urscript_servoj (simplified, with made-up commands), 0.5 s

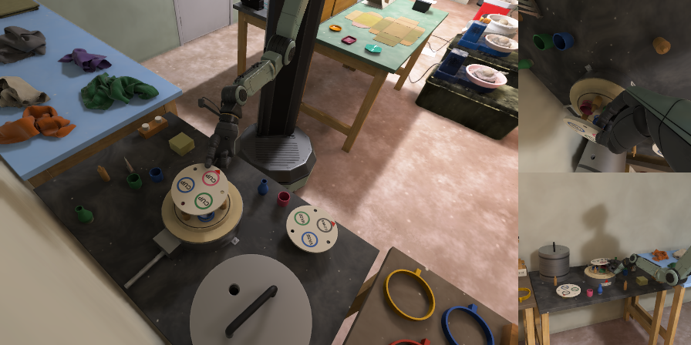R joints 33 21 71 26 -39 151, 751 -359 171, 96 -25 8, 9 1 -100, 2, tips 19 43 149, 31 63 150, 9 65 149, -14 52 68. Torso joints 668. Base. Camera 1291 -277 816, -63 9 -78, 5 100 8
servoj([0.5682, 0.3741, 1.2394, 0.4542, -0.6802, 2.6336])
rq_move(250)
set_thumb([0.019, 0.043, 0.149])
set_index([0.031, 0.063, 0.150])
set_middle([0.009, 0.065, 0.149])
set_ring([-0.014, 0.052, 0.068])
set_torso([0.668])
set_base([0.000, 0.000, 0.0000])

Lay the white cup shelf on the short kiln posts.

servoj([0.5842, 0.3819, 1.1714, 0.5697, -0.6418, 2.5256])
rq_move(255)
set_thumb([0.023, 0.072, 0.137])
set_index([0.028, 0.054, 0.146])
set_middle([0.008, 0.058, 0.147])
set_base([0.000, 0.000, -0.0004])
